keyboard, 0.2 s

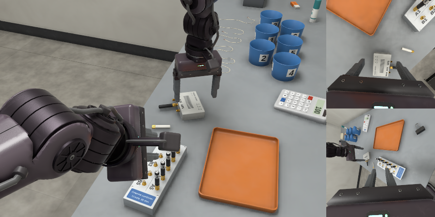R -23 441 443, 34 69 63, 6 66 -75, 26. L 87 565 763, 0 100 0, -98 0 -19, 92. Camera 642, 0 63 78, 100 0 0

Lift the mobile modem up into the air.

R> d18 f8 w7 i13 e14 j12
